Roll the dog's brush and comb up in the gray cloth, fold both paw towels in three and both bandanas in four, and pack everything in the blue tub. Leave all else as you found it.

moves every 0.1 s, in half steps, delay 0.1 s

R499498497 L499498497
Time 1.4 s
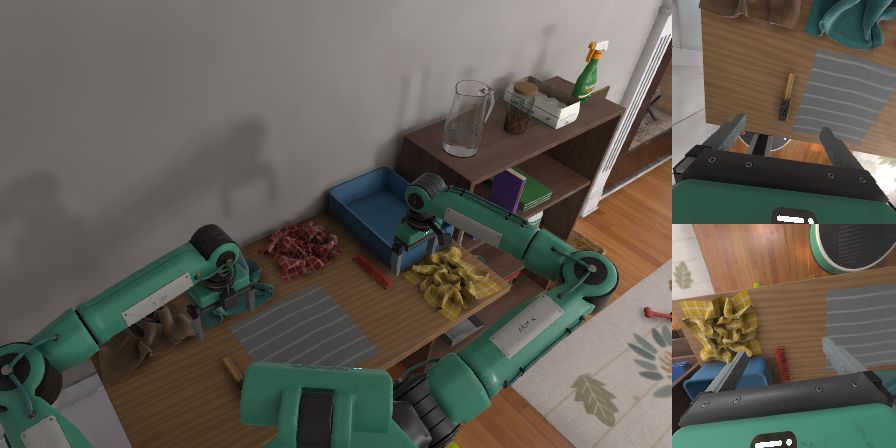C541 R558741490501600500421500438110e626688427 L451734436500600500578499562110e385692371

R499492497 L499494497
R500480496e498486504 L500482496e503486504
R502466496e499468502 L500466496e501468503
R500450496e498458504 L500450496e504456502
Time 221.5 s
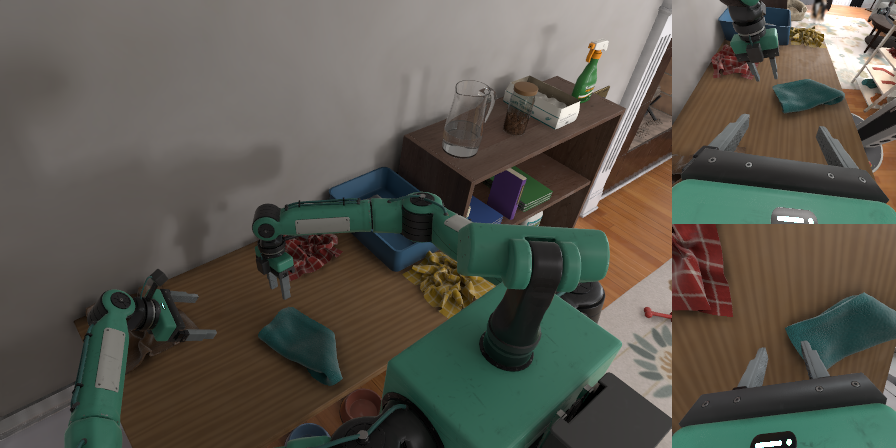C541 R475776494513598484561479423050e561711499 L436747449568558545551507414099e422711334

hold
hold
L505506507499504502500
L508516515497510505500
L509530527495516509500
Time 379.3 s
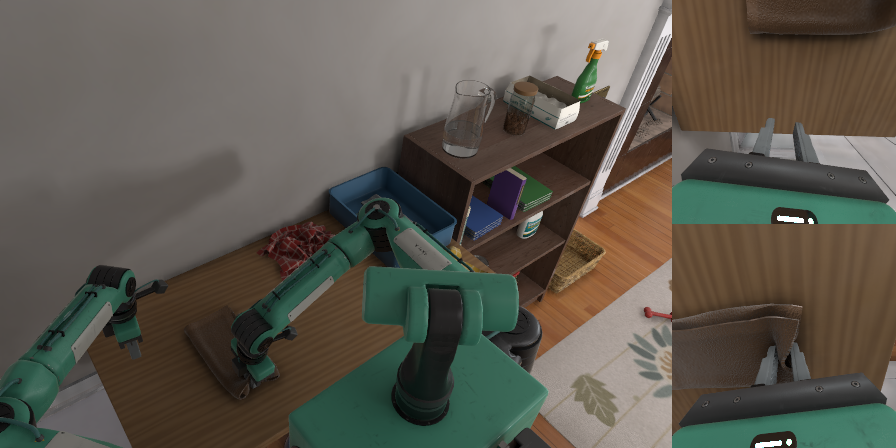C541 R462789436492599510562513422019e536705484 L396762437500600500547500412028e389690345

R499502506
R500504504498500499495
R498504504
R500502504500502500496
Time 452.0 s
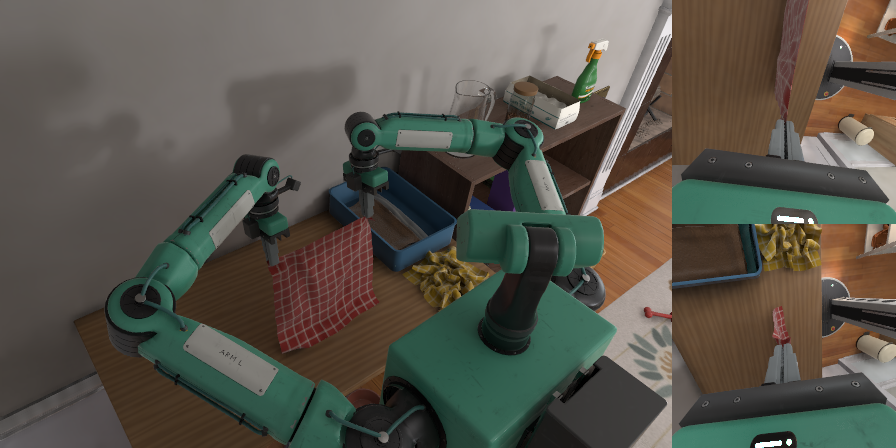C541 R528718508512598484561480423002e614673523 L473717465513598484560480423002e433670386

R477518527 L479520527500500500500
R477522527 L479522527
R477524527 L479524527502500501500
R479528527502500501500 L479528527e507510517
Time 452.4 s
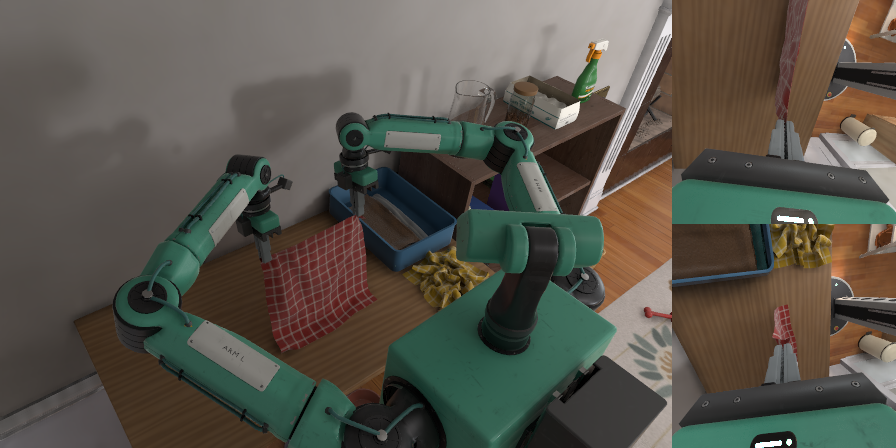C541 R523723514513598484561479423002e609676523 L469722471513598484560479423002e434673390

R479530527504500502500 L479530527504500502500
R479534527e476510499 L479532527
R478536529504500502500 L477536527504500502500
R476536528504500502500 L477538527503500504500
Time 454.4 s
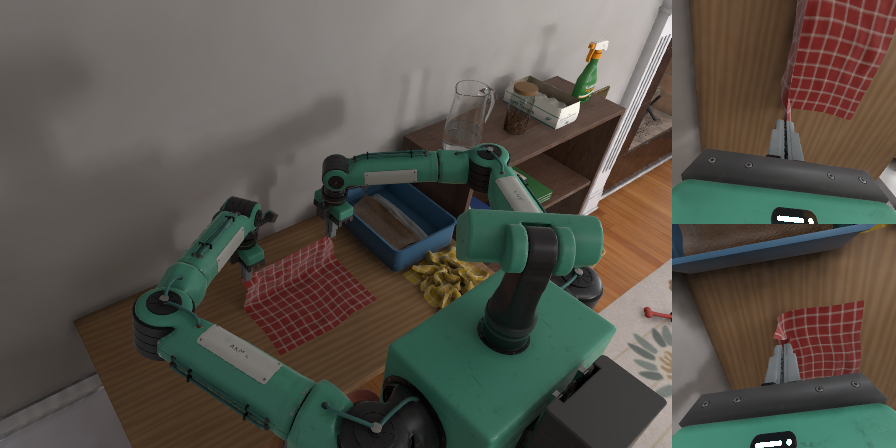C541 R508760533496600505562506422002e601692524 L454759490497600505561506421002e435689398

R528514463514500512500 L526514462514500512500
R532514460514500512500 L533514458515500510500
R532514460514500512500 L533514458515500510500e488496476
R529516461512500511500 L529516461513500509500
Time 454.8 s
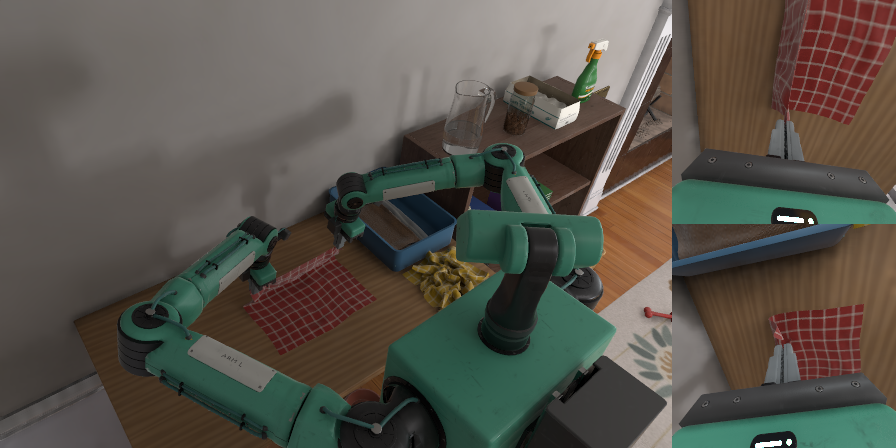C541 R514763526488598515561520423002e610692525 L459763483488598516560520423002e431690391

R525518465512500511500 L525518465513500509500
R523522469513500509500 L523522469512500508500
R522524471512500508500 L522524471512500508500
R521528473512500508500 L519526472513500509500
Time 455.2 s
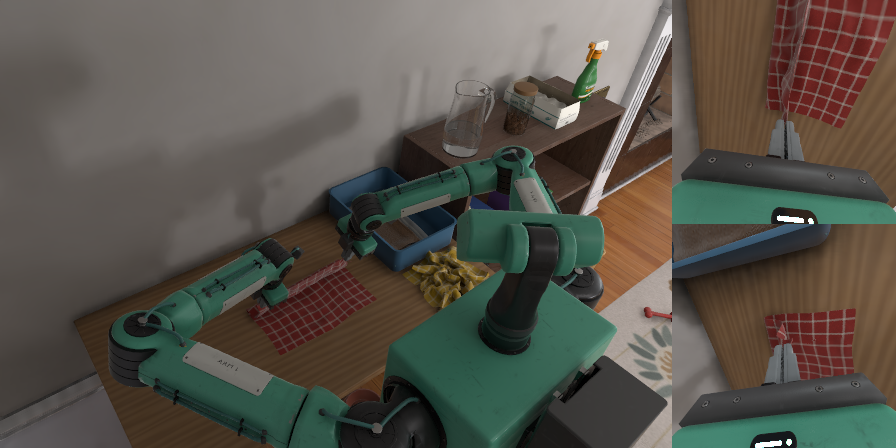C541 R519768519481595525559531426002e617694525 L465767476481595525559531425002e429690386

R520528474512500508500 L518526473513500509500
R515520480510500507500e509508500 L515522479510500507500
R511512488506500505500 L509514487504500505500
hold
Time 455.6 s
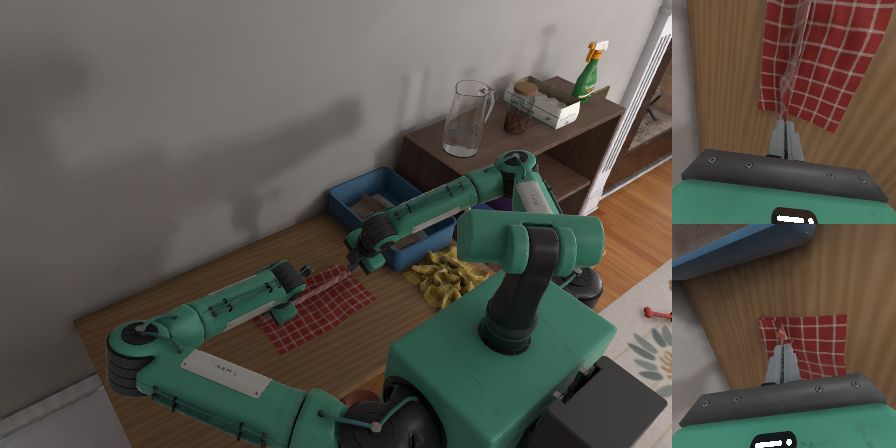C541 R523773515475592531557540428002e621697525 L468772472476592532557540428002e428693383

R502502496 L502500496
hold
L501498498502500501500
L501498498
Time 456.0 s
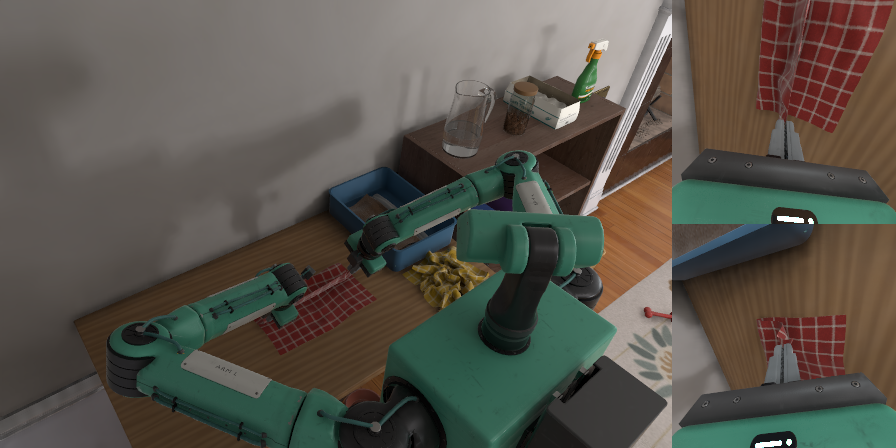C541 R523774514475591532557541428002e621697525 L468773471476591532556540428002e428694383

hold
hold
R505502494502500501500 L504504493
R511508488504500502500 L508508488503500504500
R516516481504500505500 L513514484504500505500e502508505
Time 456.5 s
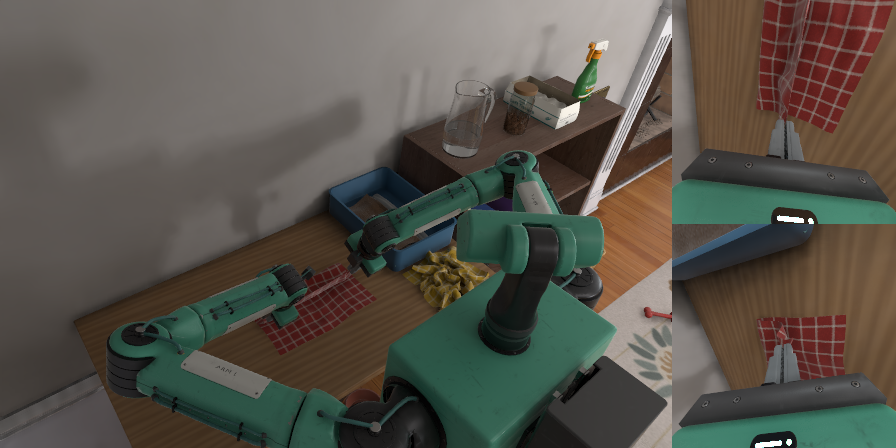C541 R523774514475591532557541429002e621697525 L469773471475591533556541428002e428694383

R521520477506500505500 L517520480506498505500e500510504
R522522475508500506500 L518522478508498506500
R519522476508500506500 L518520478506500505500
R518518478508500506500 L515518480506500505500
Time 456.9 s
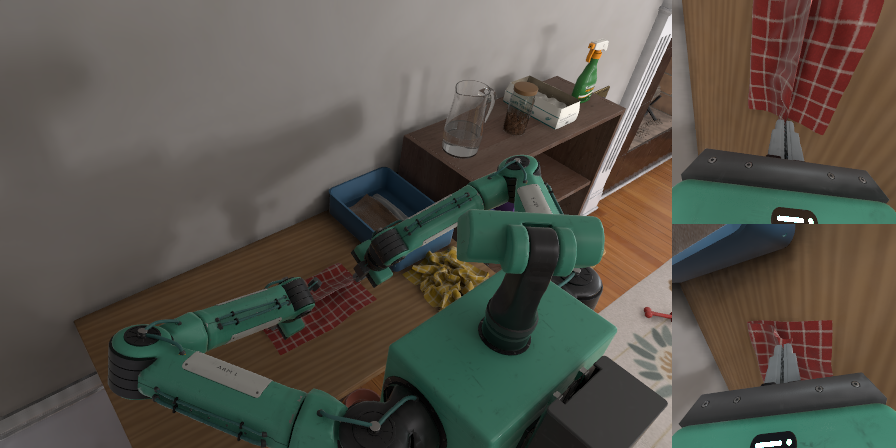C541 R527778510471589536555546430002e624701525 L472777467471589536555546431002e428696384

R518518478507500504500 L515518480506500505500
R517516480507500504500 L514518482506500505500
R515516483506500505500 L514516485506500505500
R515516483504500505500 L513516484507500504500
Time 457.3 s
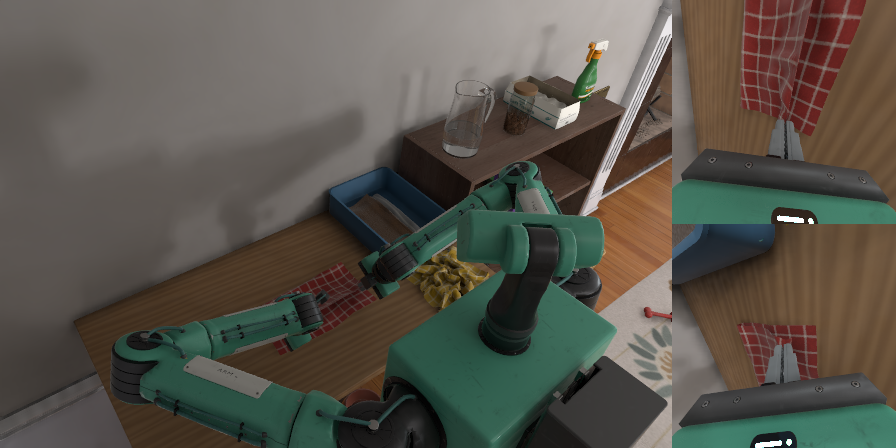C541 R531782506468586541554552433002e626705525 L475781464468586540553551433002e428700384

R515516483505500503500 L513514484505500503500
R514514482505500503500 L512514486505500503500
R512512486504500505500 L510512489504500505500
R509508491 L507508490
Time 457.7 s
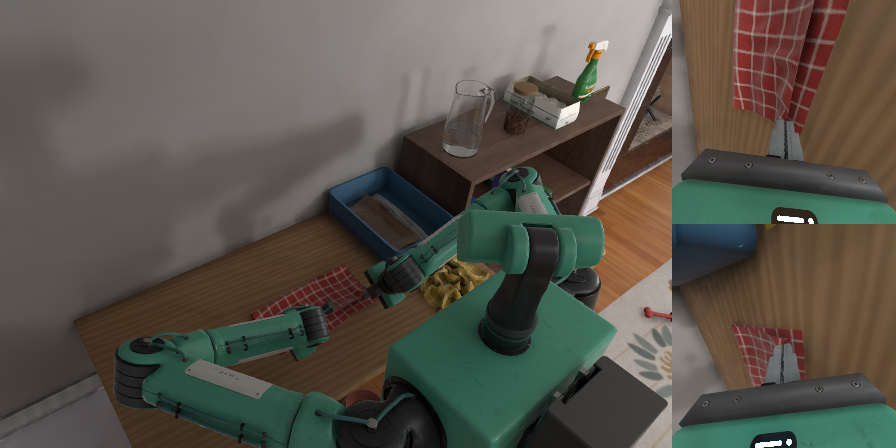C541 R534785503466584543552555435002e627709524 L477784461466584543552555434002e429704384

R505504494504500502500 L505504494502500501500
L502502496502500501500
R502500496
L501498498
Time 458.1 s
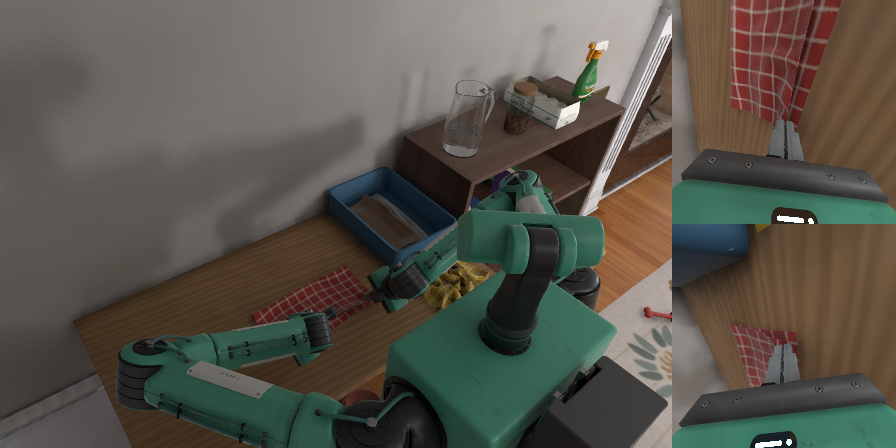C541 R535787501464582545551558436002e628711524 L478786460464582545551557436002e429706384

hold
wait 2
R501498498500500500513 L499498497500500500513
hold
L501498498
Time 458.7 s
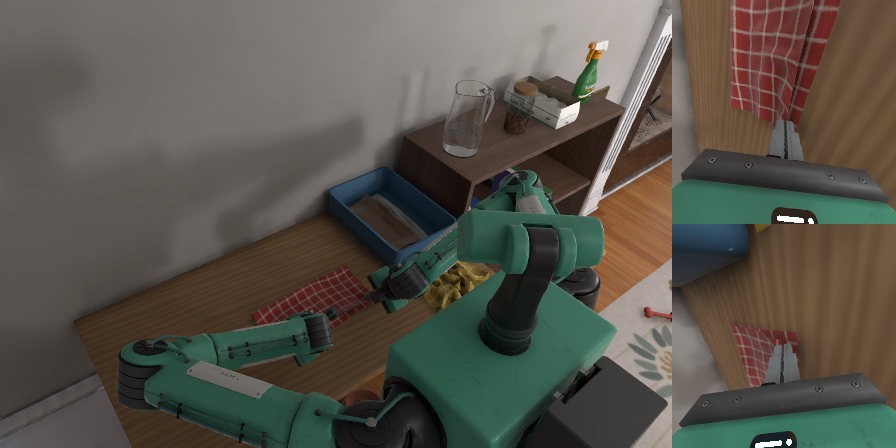C541 R535787501464582545551557436002e628711524 L478786460464582545551557436004e429706384

hold
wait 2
R504496493 L504498493
R507494486498500499500 L508494488
R512490481e499490502 L511488483498500499500
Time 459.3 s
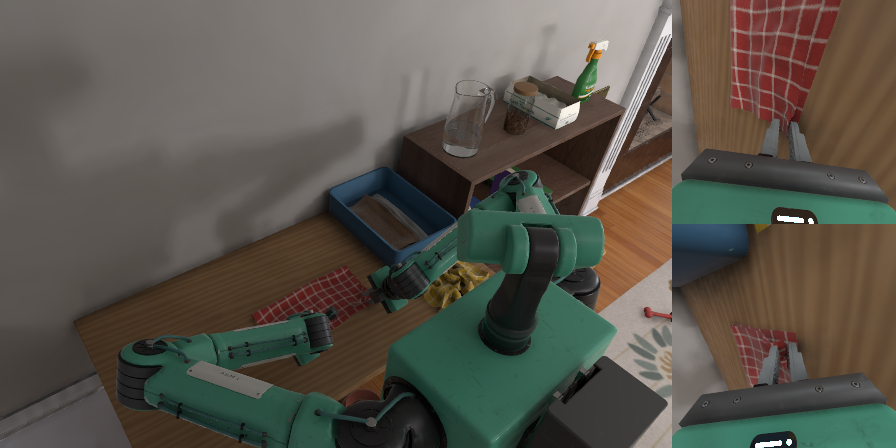C541 R535787501464582545551557436015e628711524 L479786460464582545551557436015e429706384

R515484480496500498500 L515484480498498499500
R512480486494498495500 L514480482495496493500e500486500
R506476492490496488506 L514478487491492486506e498480499
R504468497487492482500 L514472494487488482500
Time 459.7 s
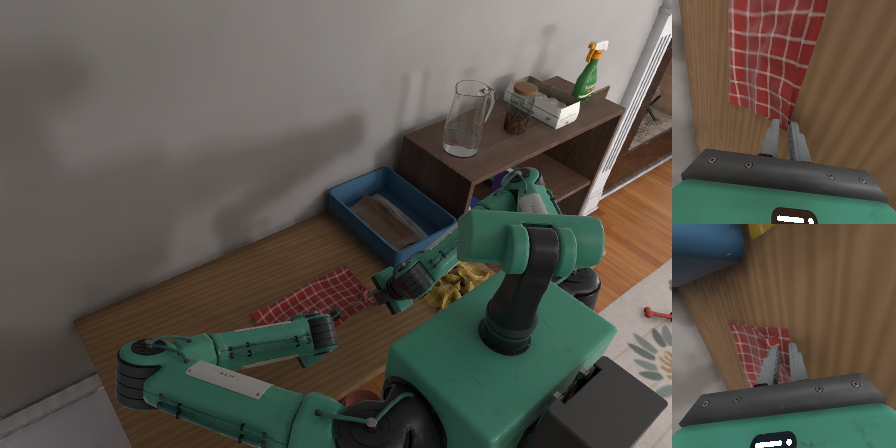C541 R538784498466584542553555435015e629708524 L481783456466584543553555435015e429705384

R503464499484488478500 L517468498483486480500
R502462501482488477500 L520466501482484477500
R502464501481486479505 L521468504482484477505
R499470506483482480500 L521474506486480479500
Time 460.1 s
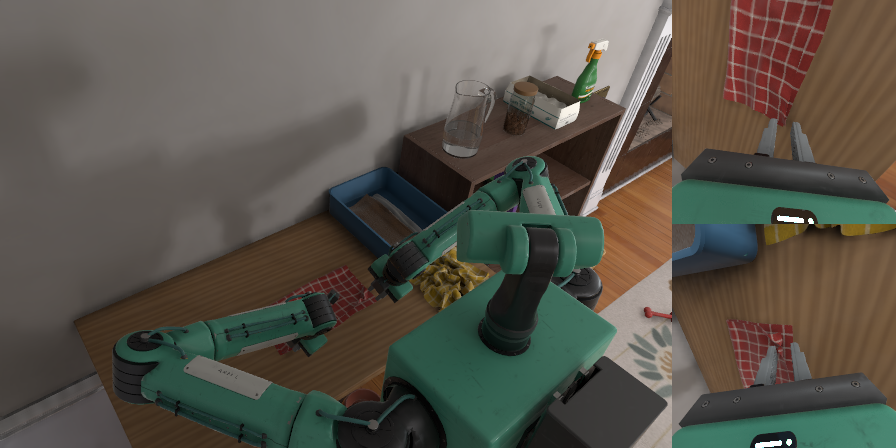C541 R538778498476592531564539434021e628700525 L485777456475592530566539436021e428700385

R496478512485480481500 L520480510490476484500
R488484519486478484500 L519484512492472485500
R485486526488476485504 L519486516492472485504
R480488535488474485500 L519488521492472485500
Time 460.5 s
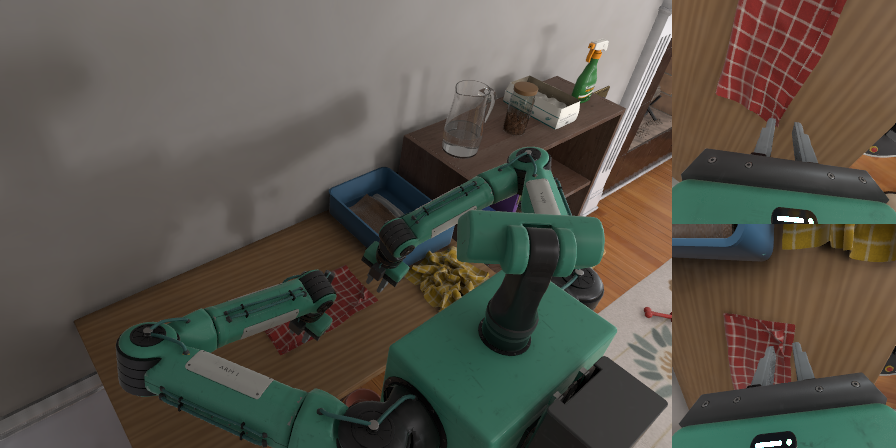C541 R537773500486598517577522441026e627694525 L489773458484597519581524446026e430699388

R479490536488476485500e468482501 L518490523493472487500
R483492529490482488500e472486501 L515494519496478491500
R488494519495488493500e479496501 L510498512496486494500
R495498506
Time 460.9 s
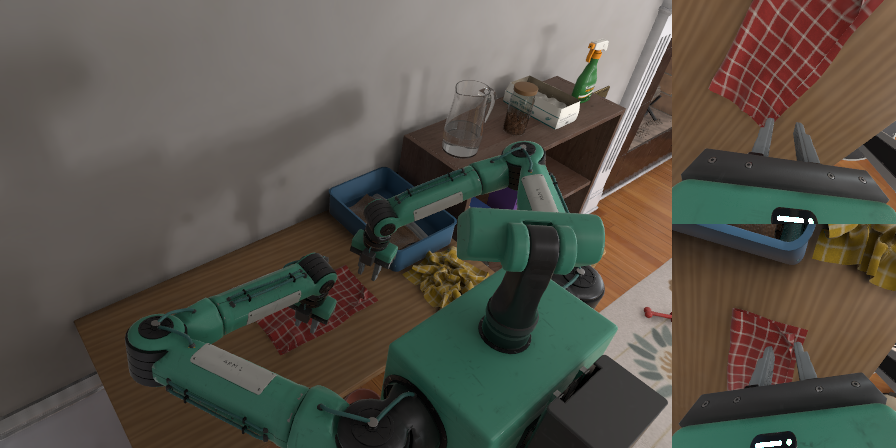C541 R533771508494600506588508453030e623690525 L492771463490599512591514462030e432700393

L503496499
L501496498
hold
hold
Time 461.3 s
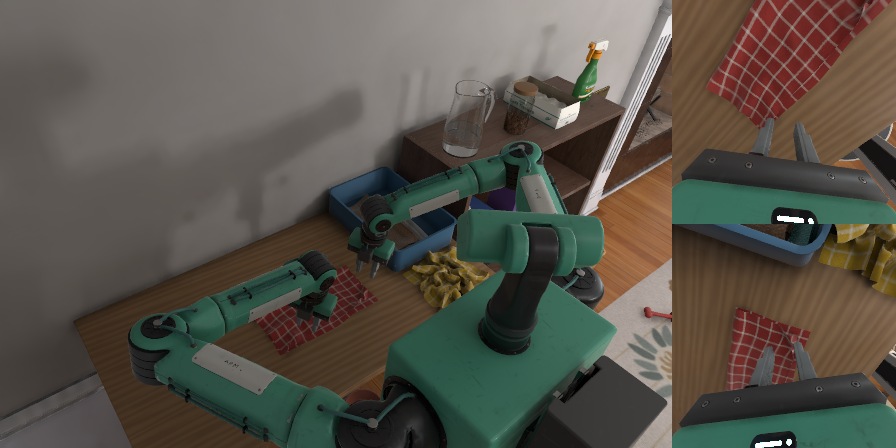C541 R532771509495600505589507455030e622690525 L493771464491599511593512464030e433701394

hold
R500500500 L498500499
hold
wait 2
R495498506499494497500 L509498505501492498500
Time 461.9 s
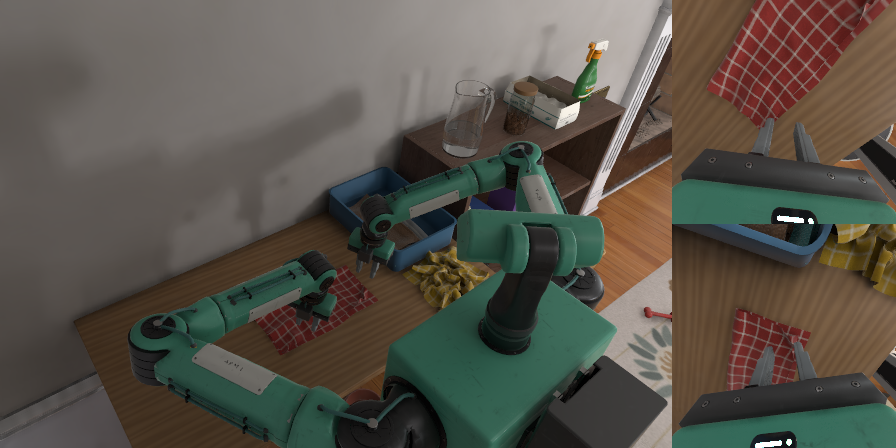C541 R532771509495600505589507455030e622691525 L493771464491599511592512464030e433701394

R486498518499484497500 L519498512499484497500
R480498530499474497500 L530500520499476497500e520502535
R475498539497468496500 L539500529500468496500
R473498540497464496500 L546498533499464493500
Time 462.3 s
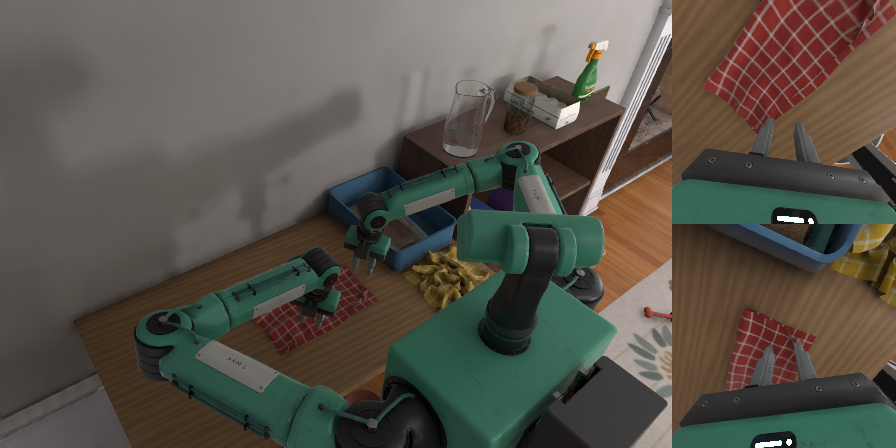C541 R530771513496600504593505465030e620691525 L496771467492599510596511474030e435702398

R473498535497462496500 L548500534499464493500
R475498532499462497500 L545500534500462496500
R479500527499462497500 L545500534500462496500
R484500523499464497500e471502499 L547500535499464493500
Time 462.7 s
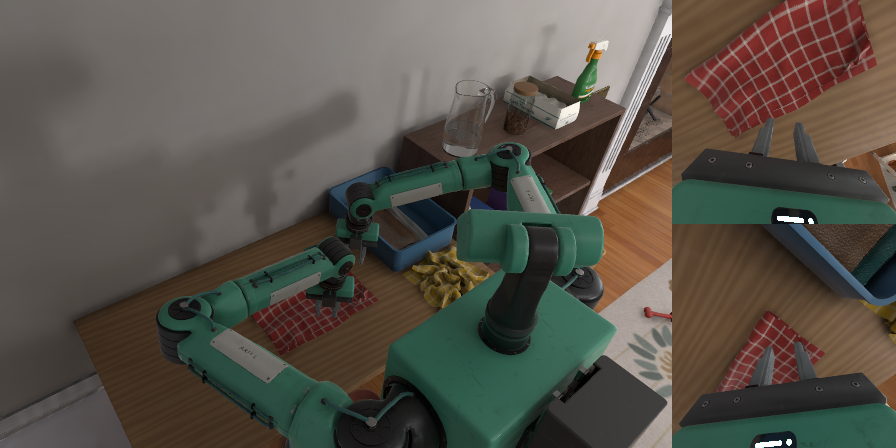C541 R524771521498600501600502491030e614692525 L505772475493600507600507500030e442705408

R485500520499464497500e476502499 L549500536499464493500
R486500518499464497500e479500498 L548500538500468496500
R489502512501466498500 L548502538499472497500e547510544
R490502511500468500500 L548504538497474496500e550508543
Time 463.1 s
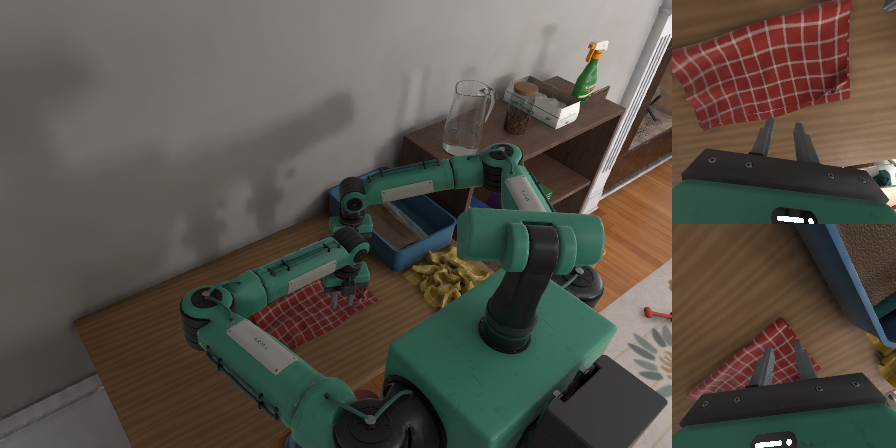C541 R520772526500600500598500518030e610692525 L515772483496600505596503526030e450708417

R490504511500468500500 L548502538497472496500
R492510507500468500500 L548508538499472497500
R492508507502468501500 L549508541499474497500
R494508504502468501500 L549508541499474497500
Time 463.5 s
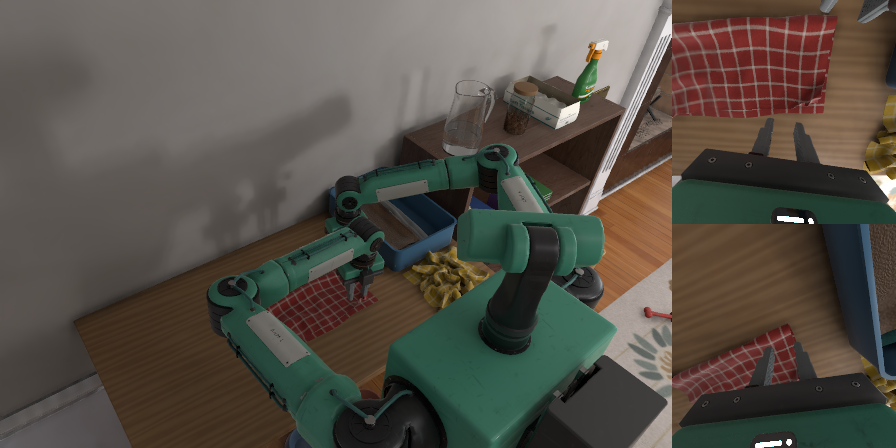C541 R518774529501600499591499541030e607693525 L525774492497600502589501545030e461710426

R496508503500470500500 L547510540497474496500
R498506499500476500500 L536508530499480497500
R498504499500484500500 L522504518501488498500
L510500507
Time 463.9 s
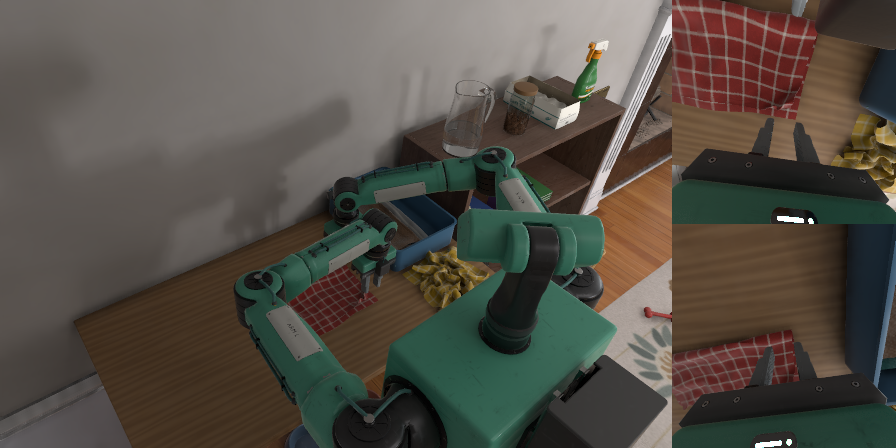C541 R518776530501600500580500559030e606695524 L535776501499600499580501560030e472713433

L503498499501498498500
hold
hold
hold
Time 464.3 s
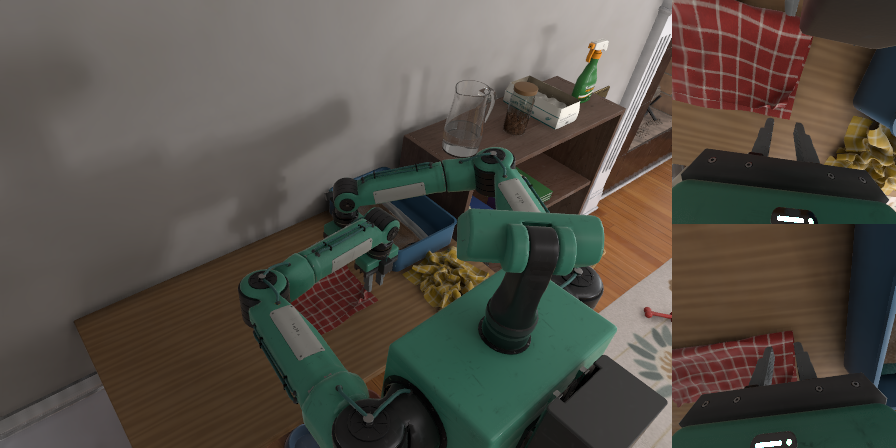C541 R517776530501600500578500562030e606695524 L536776502500600500578500562030e473713434

hold
R500496496
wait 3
R505506496499500502500 L497506501499500502500
R507516495498500504500 L495514506497500505508
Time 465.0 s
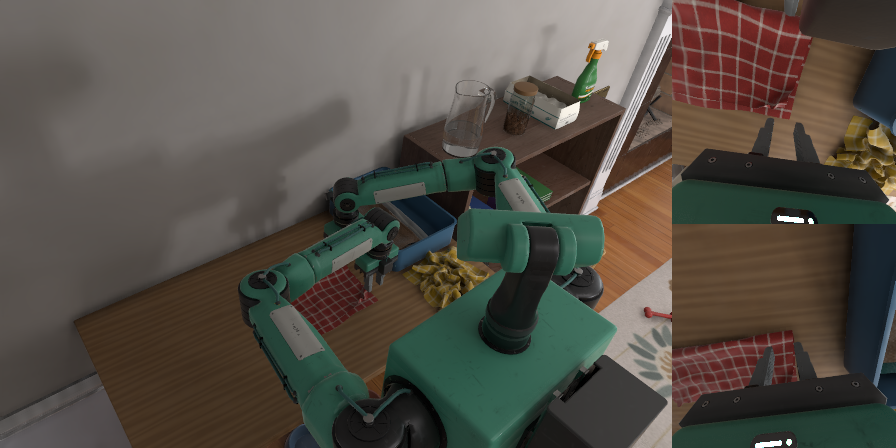C541 R517776530500600499579500562030e606695524 L536776502500600500578500562030e473713433

R512526495497500505500 L495524511496500507500
R513532497496500507500 L495530511495500509500e529506513
R511532497496500507500 L495530506494500508500e529504513
R505528496497498505500 L496526503
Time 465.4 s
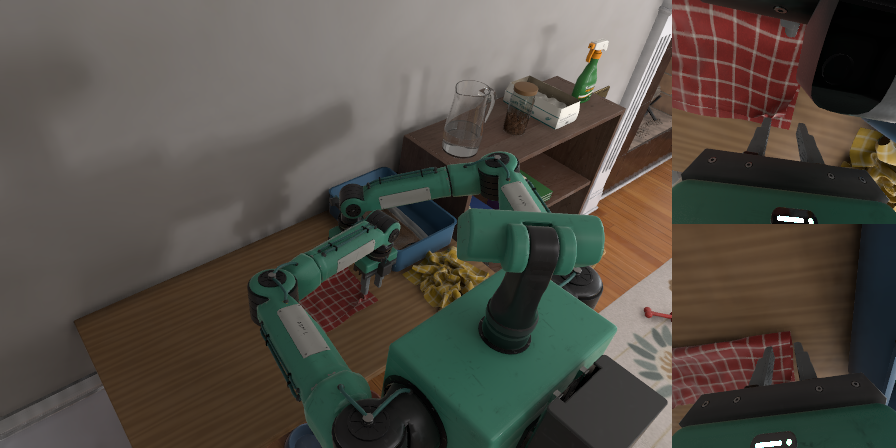C541 R520782529496600497578505562030e610698525 L535782505495600496578506562038e478715435

R500524496 L496524498498500504500
R499520497500500500503 L497520496
R498512499 L501512498
R499508497 L501508498
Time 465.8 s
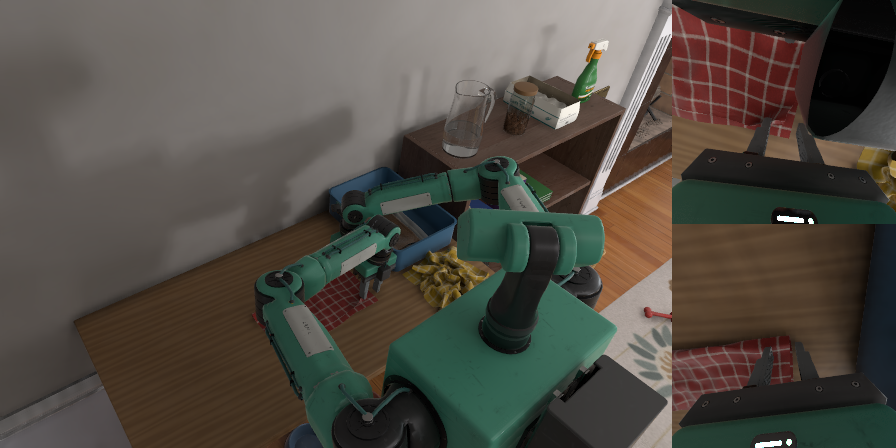C541 R520787529495600496578507562033e611702525 L534787505493600494578509562038e481716436

hold
hold
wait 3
L500496496
hold
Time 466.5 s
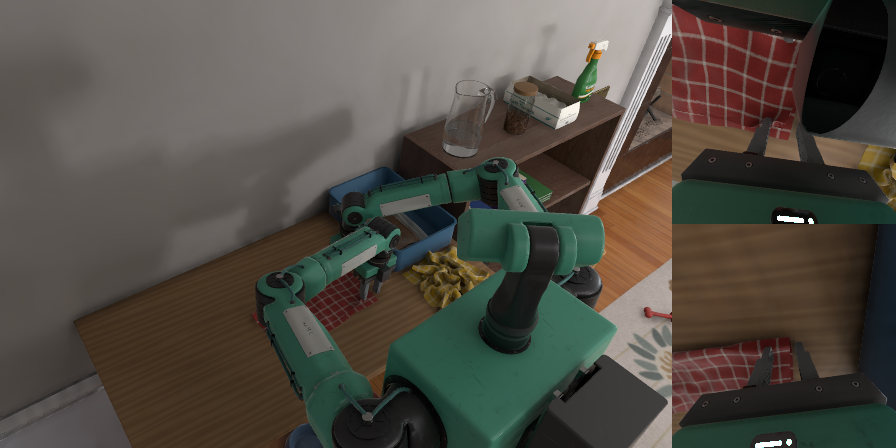C541 R520788529495600496578507562033e610702525 L534788505493600494578509562038e481717436

hold
L499498497
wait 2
R499500497 L499502497
R499504497 L499504497
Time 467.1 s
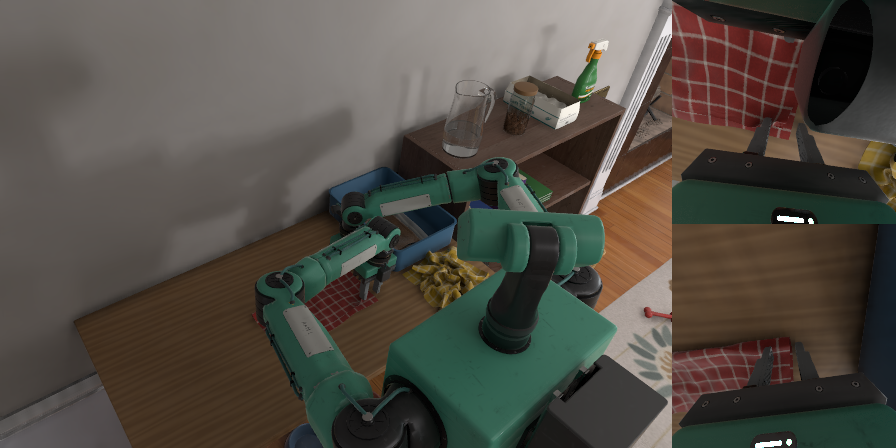C541 R520788529495600496578507562033e610702525 L534788505493600494578509562038e481717436

R499506497 L500506496
R499506497 L500504496
R499504497 L499504497
R499504497 L499504497
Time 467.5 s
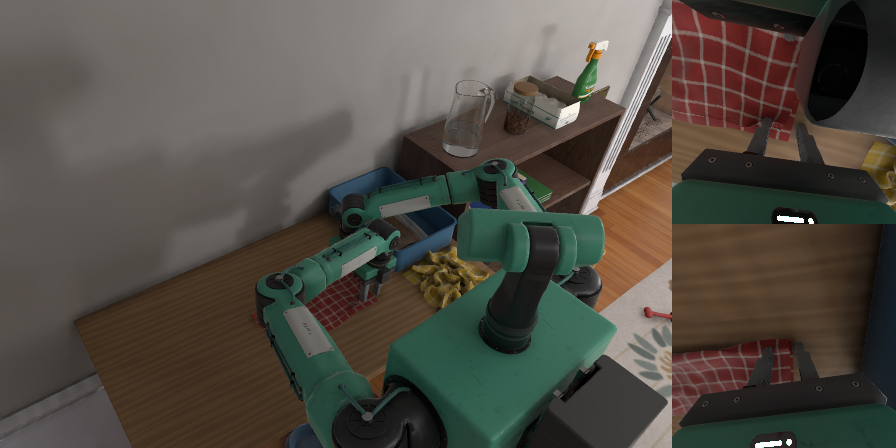C541 R520790529495600496578507562033e610703525 L534789505493600494578509562038e481718436

R501504498 L499506497
R501506498 L497506496500500500496
R501508498
R499506497 L496504495500500500495
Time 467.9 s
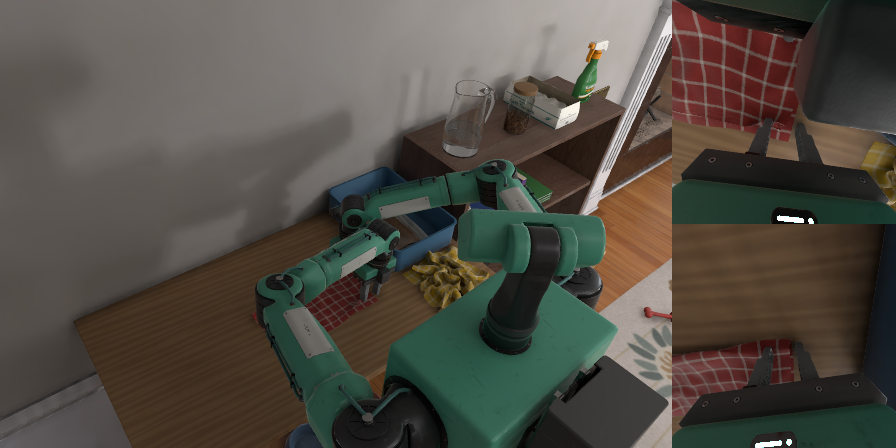C541 R520790529495600496578506562033e610704525 L534789505493600495578509562034e481718436

L494504495
R499506497499500502493 L494504495500500500496
R497506496 L492506494
R496504494499500502489 L492504494499500502494
